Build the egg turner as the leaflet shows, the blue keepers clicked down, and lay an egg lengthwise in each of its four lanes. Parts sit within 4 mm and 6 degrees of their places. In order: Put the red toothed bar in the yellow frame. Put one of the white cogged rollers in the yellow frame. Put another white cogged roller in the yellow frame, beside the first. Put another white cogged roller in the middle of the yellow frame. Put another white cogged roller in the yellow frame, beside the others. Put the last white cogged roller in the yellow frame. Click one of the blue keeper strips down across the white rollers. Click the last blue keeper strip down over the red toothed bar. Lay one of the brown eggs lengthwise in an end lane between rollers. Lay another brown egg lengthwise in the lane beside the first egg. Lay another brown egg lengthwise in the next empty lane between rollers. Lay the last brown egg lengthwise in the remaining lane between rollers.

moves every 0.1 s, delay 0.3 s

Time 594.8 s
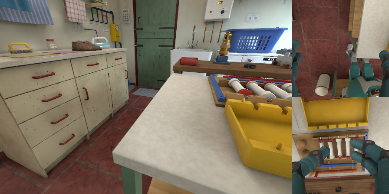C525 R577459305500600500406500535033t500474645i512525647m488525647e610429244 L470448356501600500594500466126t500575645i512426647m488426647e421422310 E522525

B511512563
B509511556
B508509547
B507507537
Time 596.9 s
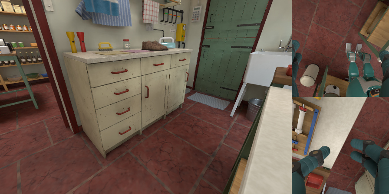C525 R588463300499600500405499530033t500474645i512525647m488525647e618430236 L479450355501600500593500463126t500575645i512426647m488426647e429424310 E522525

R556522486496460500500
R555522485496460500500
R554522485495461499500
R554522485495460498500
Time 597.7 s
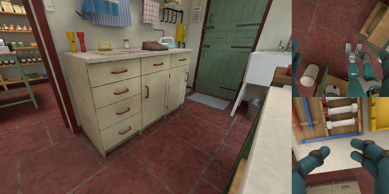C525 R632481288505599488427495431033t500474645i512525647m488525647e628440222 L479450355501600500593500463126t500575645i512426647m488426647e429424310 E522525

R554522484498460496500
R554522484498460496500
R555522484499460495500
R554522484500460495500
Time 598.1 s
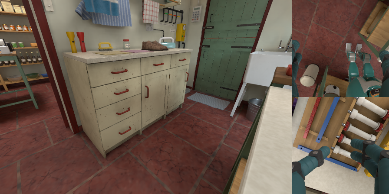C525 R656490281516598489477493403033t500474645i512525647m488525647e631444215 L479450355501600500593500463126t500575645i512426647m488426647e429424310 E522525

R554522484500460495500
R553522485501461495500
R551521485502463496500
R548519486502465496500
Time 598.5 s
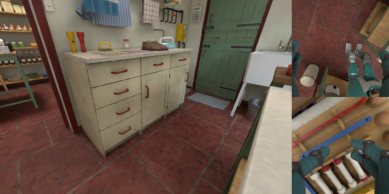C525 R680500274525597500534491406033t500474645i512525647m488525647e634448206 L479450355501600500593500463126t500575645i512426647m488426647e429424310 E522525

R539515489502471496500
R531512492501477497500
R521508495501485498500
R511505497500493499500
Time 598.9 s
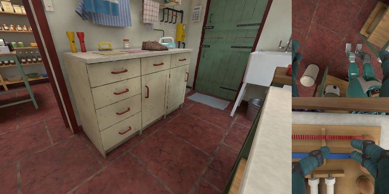C525 R702509268526595517578490438033t500474645i512525647m488525647e635453204 L479450355501600500593500463126t500575645i512426647m488426647e429424310 E522525

hold
R501500500
hold
hold
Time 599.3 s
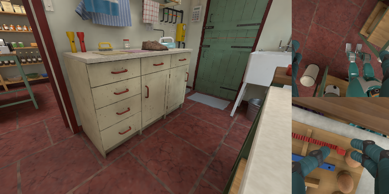C525 R712513265524594524590488457033t500474645i512525647m488525647e634459211 L479450355500600500593500463126t500575645i512426647m488426647e429424310 E522525

R500503499
R500508497
R499515496500501501500
R499519496
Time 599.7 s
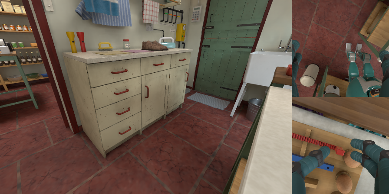C525 R712513265524594524590488457033t500474645i512525647m488525647e634459211 L479450355500600500593500463126t500575645i512426647m488426647e429424310 E522525

R500520498
R500519499
R499514499
R500508500
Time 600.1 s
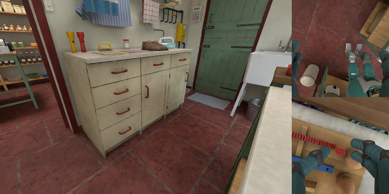C525 R712520264524594524589488457033t500474645i512525647m488525647e635461210 L479450355500600500593500463126t500575645i512426647m488426647e429424310 E522525

R500503500
hold
R500500500
hold
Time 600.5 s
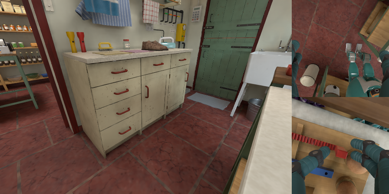C525 R712525263524594524589488457033t500474645i512525647m488525647e635464210 L479450355500600500593500463126t500575645i512426647m488426647e429424310 E522525

Rt500504500i500496500m500496500
Rt500505500i500495500m500495500
Ri500495500m500495500
Rt500505500i500495500m500495500
Rt500505500i500495500m500495500
Ri500495500m500495500
Rt500505500i500495500m500495500
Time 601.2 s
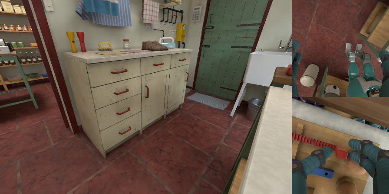C525 R712525263524594524589488457025t500478645i512521647m488521647e635464210 L479450355500600500593500463126t500575645i512426647m488426647e429424310 E522525

Rt500504500i500495500m500495500
Rt500505500i500495500m500495500
Rt500499500i500495500m500499500
Ri500495500m500500499
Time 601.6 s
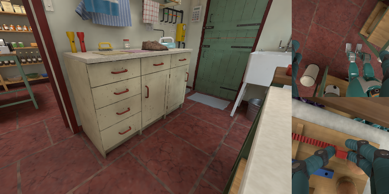C525 R712525263524594524589488457015t500483645i512515647m488515647e635464210 L479450355500600500593500463126t500575645i512426647m488426647e429424310 E522525

Ri500495500
Ri500494500
Rt500507498i500496498m500493498
Rt500514495i500493496m500488496
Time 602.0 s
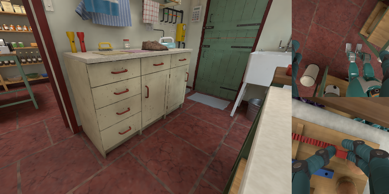C525 R712525263524594524589488457012t500484646i512510647m488515647e635464210 L479450355500600500593500463126t500575645i512426647m488426647e429424310 E522525

Rt500518492i500491494m500485494
Rm500485494
R500498500t500515493m500483493
R500494500i500497499m500482493
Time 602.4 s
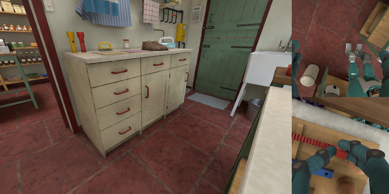C525 R712525263524594524589488457006t500486645i512503645m488514647e635464210 L479450355500600500593500463126t500575645i512426647m488426647e429424310 E522525

R500488500
R500483500
R500479500
R500477500
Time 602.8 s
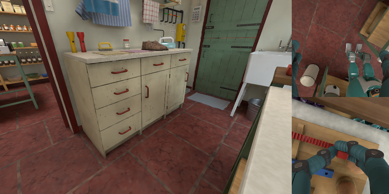C525 R712524263524594524589488457002t500488644i512499642m488515647e635463210 L479450355500600500593500463126t500575645i512426647m488426647e429424310 E522525

R500482500
R500488500
hold
R500498500
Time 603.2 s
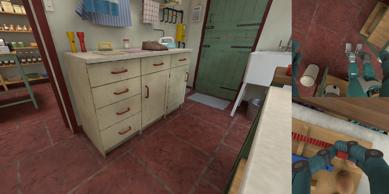C525 R712515264524594524589488457002t500488644i512499643m488515647e635460209 L479450355500600500593500463126t500575645i512426647m488426647e429424310 E522525

hold
R500500500501500500500
hold
hold
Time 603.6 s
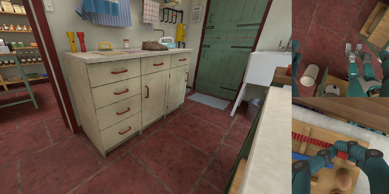C525 R712512263524594524589488457002t500488644i512499643m488515647e635459210 L479450355500600500593500463126t500575645i512426647m488426647e429424310 E522525

R498498500t500514494i500499500m500481493
R495495501500499500500
R485492504500497500500
R474491507500495500500e500483474
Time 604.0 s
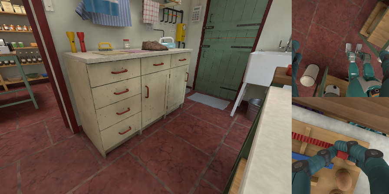C525 R712512263524594524589489457002t500488644i512499643m488515647e635458209 L479450355500600500593500463126t500575645i512426647m488426647e429424310 E522525

R460492511500492500500
R449494514500489500500
R442498515500488500500
R441498516500488500500
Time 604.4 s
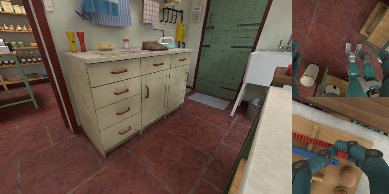C525 R706509265523594525591488460002t500488645i512499643m488515647e635454202 L479450355500600500593500463126t500575645i512426647m488426647e429424310 E522525

R441498517500488501500
R441498517500488501500
R441497516500488500500
R441497516500488500500
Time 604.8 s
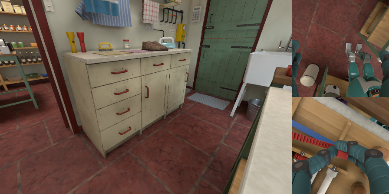C525 R683508272520594528596487476002t500488645i512499643m488515647e634448190 L479451355500600500593500463126t500575645i512426647m488426647e429424310 E522525

R442497516500488501500i500498499m500481492
R442497517500487501500
R442497516501488500500
R442497516501488500500e501501515
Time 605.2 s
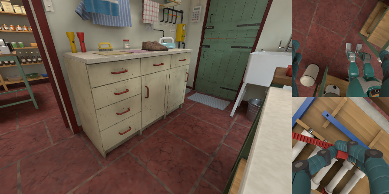C525 R657507279516594531599486493002t500488645i512499643m488515647e633446188 L479451355500600500593500463126t500575645i512426647m488426647e429424310 E522525

R442497516500488500500e501500520
R442497516500488500500
R442497516500488501500
R442497516500488501500
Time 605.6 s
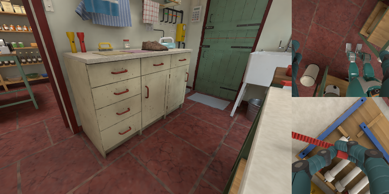C525 R632506286510593534598485511002t500488645i512499643m488515647e633447192 L479451355500600500593500463126t500575645i512426647m488426647e429424310 E522525

R443497517500488500500m500480491
R442497517500488500500
R443497516501488500500e492501541
R444497516501488500500
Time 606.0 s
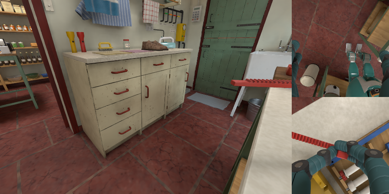C525 R607504293504593535595485528002t500488645i512499643m488515647e634448204 L479450355500600500593500463126t500575645i512426647m488426647e429424310 E522525

R446497515500488500500
R450497514500489500500
R459498512501491501500
R468498509501494501500
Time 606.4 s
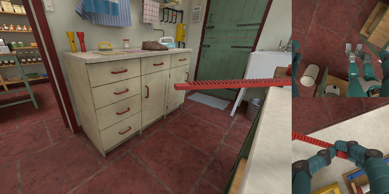C525 R581502301499593536588484545002t500487645i512499643m488514647e630449222 L479450355500600500593500463126t500575645i512426647m488426647e429424310 E522525

R480499506500496500500
R490499503500498500500
R497500501
R499500500
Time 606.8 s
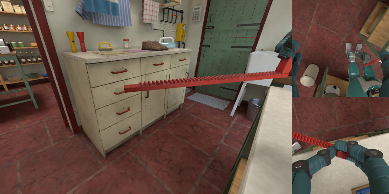C525 R563502306494593536581484556002t500487645i512499643m488514647e624451237 L479450355500600500593500463126t500575645i512426647m488426647e429424310 E522525

hold
hold
hold
B500500495
B500499487
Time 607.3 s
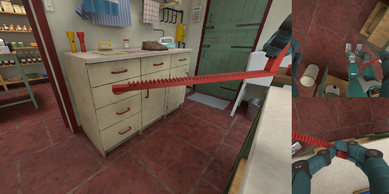C525 R560501307493593536580484557002t500487645i512499643m488514647e623451240 L479450355500600500593500463126t500575645i512426647m488426647e429424310 E522525

B500498477
B500498468
B500498459
B501497451
B501496443
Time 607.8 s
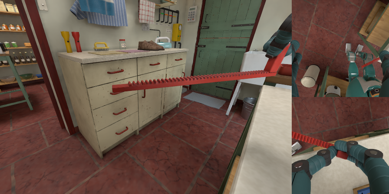C525 R561501306494593536581484556002t500487645i512499643m488514647e624451238 L481450355501600500593500462126t500575645i512426647m488426647e430424311 E522525

B501496436
B500495431
Rt500513494i500499499m500479490 B500495427
B500495424
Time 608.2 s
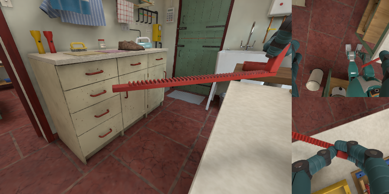C525 R558499304494593536581484556002t500487645i512499643m488514647e620449235 L478448353501600500592500462126t500575645i512426647m488426647e427422309 E522525

B500495420
B501495419
B501495419
B500495420
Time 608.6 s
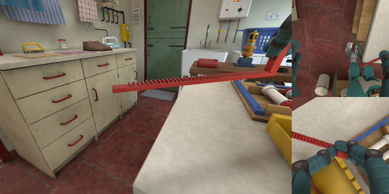C525 R561500301494593536582484554002t500487645i512499643m488514647e622450231 L482449351500600500592500460126t500575645i512426647m488426647e430422309 E522525

B500495421
Ri500500501 B500495424
B501495429
B501496434
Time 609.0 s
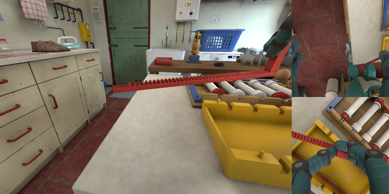C525 R559501304494593536582484555002t500487645i512499643m488514647e620451235 L479450355500600500592500461126t500575645i512426647m488426647e428423311 E522525

B500496441
B500497447
B500497455
Ri500499499 B501498463
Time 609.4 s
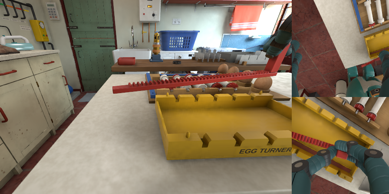C526 R561502305494593536582484555002t500487645i512499644m488514647e622452236 L481451355500600500592500461126t500575645i512426647m488426647e430425312 E522525

B501498473
B500499482
B500499491
hold
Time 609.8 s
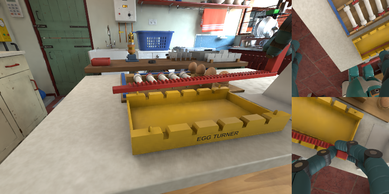C526 R555499306493593536581484556002t500487645i512499644m488514647e617449238 L475447355500600500593500462126t500575645i512426647m488426647e424421311 E522525

hold
hold
hold
hold
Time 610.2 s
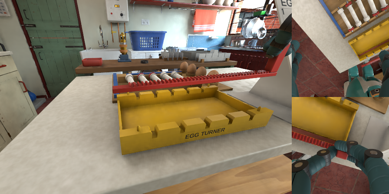C525 R556506305493593536581484557002t500487645i512499643m488514647e618456238 L475455354500600500593500463126t500575645i512426647m488426647e424429309 E522525

hold
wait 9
R501506500
R501513500
R501518500
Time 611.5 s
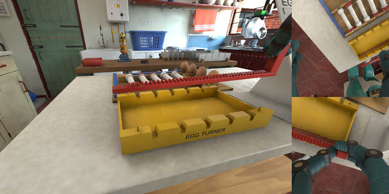C525 R556506305493593536581484557002t500487645i512499643m488514647e618456238 L475455354500600500593500463126t500575645i512426647m488426647e424429309 E522525

R501520500
R502516500
R501510500
R500504500
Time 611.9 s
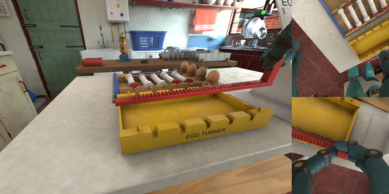C525 R556512305494593536581484557002t500487645i512499643m488514647e619458238 L475455354500600500593500463126t500575645i512426647m488426647e424429309 E522525

hold
hold
R501502501
R501505503501501500500
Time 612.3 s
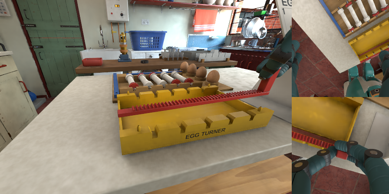C525 R557516305494593536581484557002t500487645i512499643m488514647e619461238 L475455354500600500593500463126t500575645i512426647m488426647e424429309 E522525

R502509505502501500500
R502513505502500500500
R501518503502500500500
R500521501
R501520500
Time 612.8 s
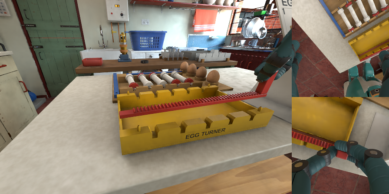C525 R557518306494593537581483556002t500487645i512499643m488514647e619462238 L475455354500600500593500463126t500575645i512426647m488426647e424429309 E522525

R502518499500500501500
R502515498500500502500
R502511498
R501507499500500501500
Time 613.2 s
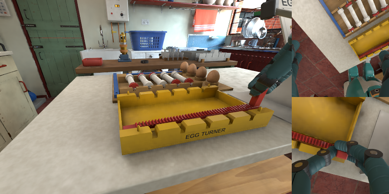C525 R558527307494592539581482555002t500487645i512499643m488514647e619467238 L475455354500600500593500463126t500575645i512426647m488426647e424429309 E522525

R500505500
R500502500500500501500
hold
R500500500
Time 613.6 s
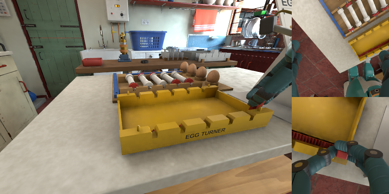C525 R558532307493592539581483555002t500487645i512499643m488514647e620470237 L475455354500600500593500463126t500575645i512426647m488426647e424429309 E522525

R500500500
Rt500510497m500484493
Rt500503499m500494498
Rt500499500i500501500m500501500
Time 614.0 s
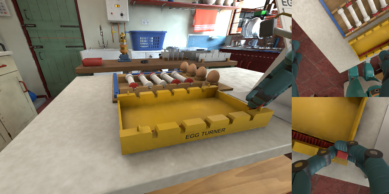C525 R558532307492592539582484555002t500487645i512499643m488514647e620471236 L475455354500600500593500463126t500575645i512426647m488426647e424429309 E522525

Rt500498499i500503500m500502500
Rt500497499i500504500m500503499
Rt500496500i500505501m500504500
Rt500489500i500519502m500511499
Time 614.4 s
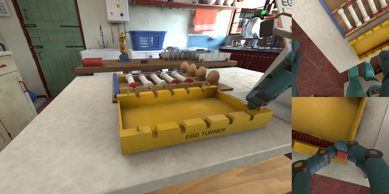C525 R558532307492592539582484555005t500485646i512499643m488516647e620471236 L475455354500600500593500463126t500575645i512426647m488426647e424429309 E522525

Rt500492500i500519502m500508500
Rt500493500i500517502m500504500
Rt500495501
Rt500495501
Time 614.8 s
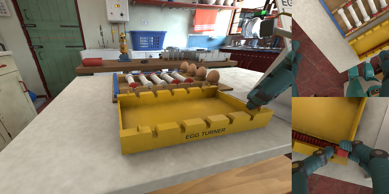C525 R558532307492592539582484555020t500479645i512510645m488522646e620470236 L475455354500600500593500463126t500575645i512426647m488426647e424429309 E522525

R500499499t500495502i500502501
R500495499t500494502
R500488499e499489501
R499481499t500498500
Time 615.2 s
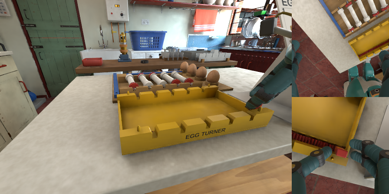C525 R558532307492592539582484555029t500477644i512523646m488524646e620470236 L475455354500600500593500463126t500575645i512426647m488426647e424429309 E522525

R498477495t500502500
R496475489t500503499
R493477482
R491483477
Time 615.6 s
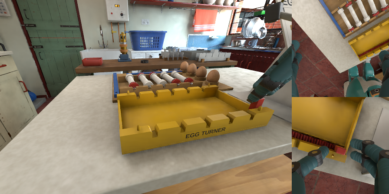C525 R558526306492592539582484555035t500472646i512524647m488524646e620466236 L475454354500600500593500463126t500575645i512426647m488426647e425428310 E522525

R491489476
R492494478
R495497486
R497499493
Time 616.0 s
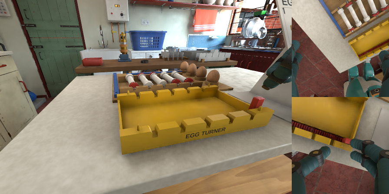C524 R557510298492592539582484555032t500475645i512524647m488524646e623455233 L477448354500600500593500463126t500575645i512426647m488426647e426422310 E522525

hold
hold
hold
L501508501500497500500t500492500i500509500m500509500e497499499
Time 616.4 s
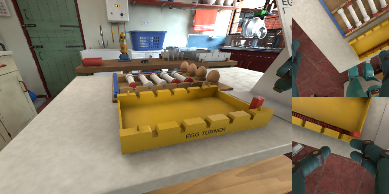C524 R555509293492592539582484555032t500475645i512524647m488524646e624454232 L477448354500600500593500463126t500575645i512426647m488426647e426422310 E522525

L503518502500494500500t500488500i500512500m500512500e495500499
L504531503500490500500t500489500i500511500m500511500e492506501
L506544504500486500500t500491499i500511499m500511499e491513504
L507553505500482500500t500493500i500511500m500511500
L508558505500480500500t500494500i500511500m500511500
